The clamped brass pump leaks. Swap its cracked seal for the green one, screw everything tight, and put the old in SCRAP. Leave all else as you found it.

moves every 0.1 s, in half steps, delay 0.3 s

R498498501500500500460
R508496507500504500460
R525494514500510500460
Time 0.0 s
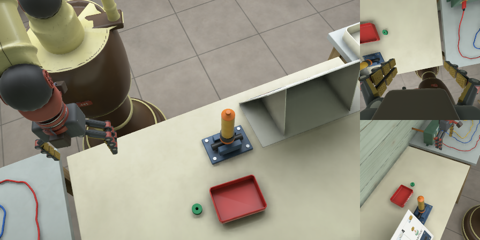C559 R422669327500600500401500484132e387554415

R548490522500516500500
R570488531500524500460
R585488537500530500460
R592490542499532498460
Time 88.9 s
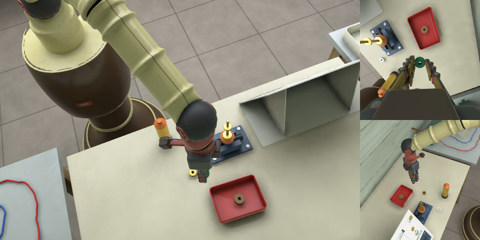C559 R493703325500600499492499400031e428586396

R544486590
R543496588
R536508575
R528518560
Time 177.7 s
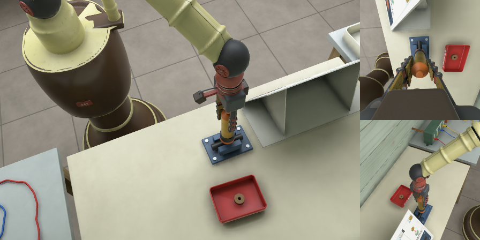C559 R513704364500600500533500405038e436581414

R499498502500604500500
R499498502500604500500
R499498502500604500500
R499498502500604500500
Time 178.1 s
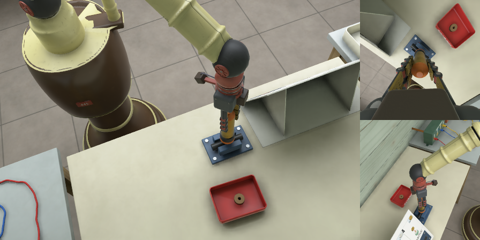C559 R513704364500600500447500415038e436581414

R499498502500604500500
R499498502500604500500
R499498502500602500500
R499498502500590500500
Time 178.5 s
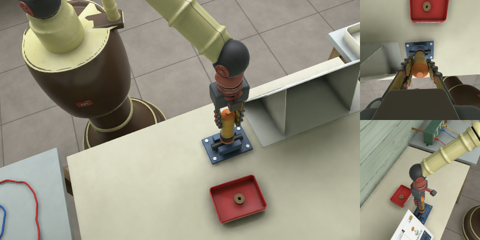C559 R513704364500600500402500478038e437581413

R499498502500578500500
R499498502500564500500
R499498502500554500500
R498498501498546499500
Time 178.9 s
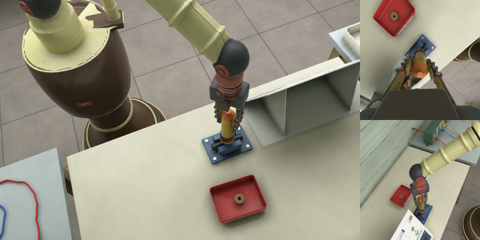C559 R513704364500600500414500550038e437581413

R498498501499536498500
R498498501501522498500
hold
hold
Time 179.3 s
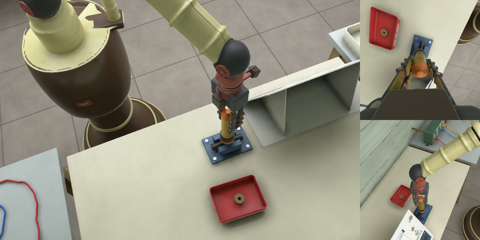C559 R513704364500600500441500581039e437581414

R499498502500516500500
R499498502500532500500
R499498502500536500500
R498498501500532500500
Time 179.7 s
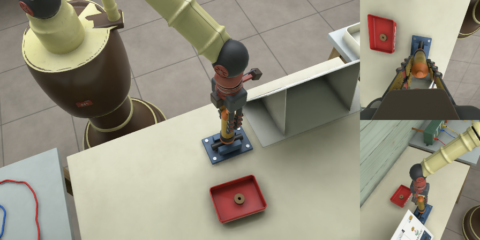C559 R513704364500600500449500586038e436581414

R498498501500522500500
hold
hold
R498498501498502499515
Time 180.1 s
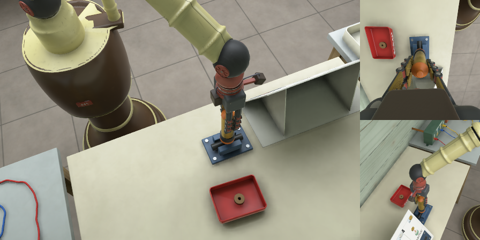C559 R513704364500600500469500595039e437581413

hold
hold
hold
hold
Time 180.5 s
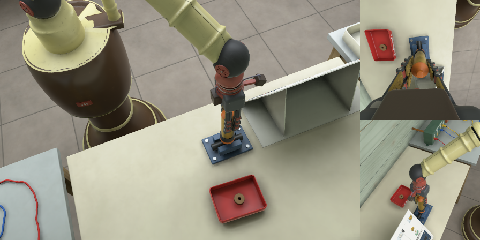C559 R513704364500600500472500596039e437581414

hold
hold
hold
R497482503500500500540
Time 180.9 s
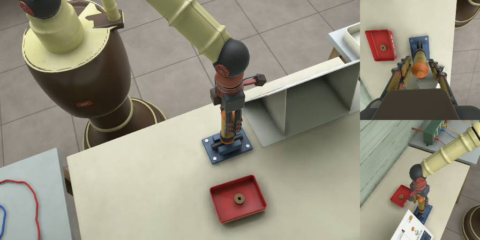C559 R513704364500600500473500596054e436581414

R497464503500500500540
R498442501501500498540
R498428501500500500540
R496412501500500500540
R492410506502500501540
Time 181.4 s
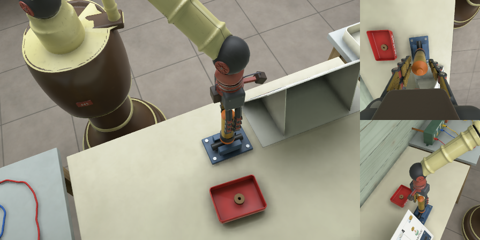C559 R513700364500600500473500596054e435579414

R480414513500500500540
R467428521499500502540
R461446528500500500540
R462464529
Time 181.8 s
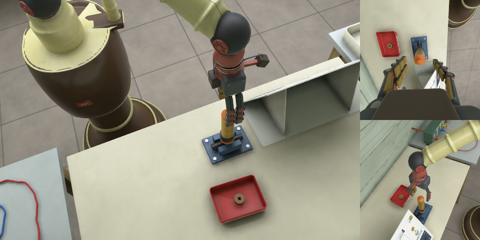C559 R512683364501600500473500596083e430572417

R469478522
R479486515501500502500
R487494509
hold
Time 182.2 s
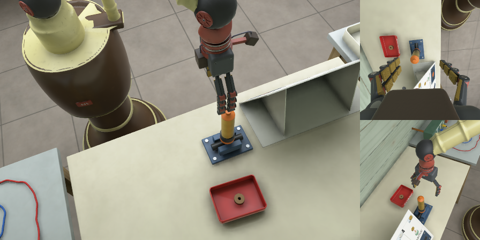C559 R505671369501600499473501596118e422564423

hold
hold
hold
hold
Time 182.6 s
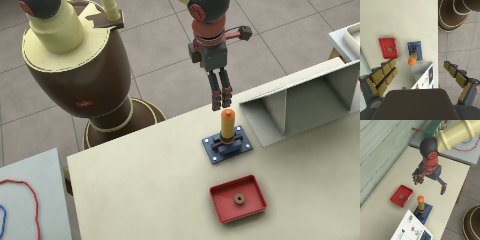C559 R502669371500600500473500596132e419562425

hold
hold
hold
hold
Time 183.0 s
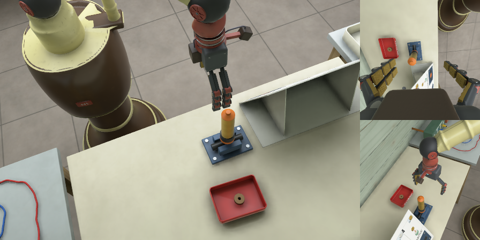C559 R502669371500600500473500596132e420562425

hold
hold
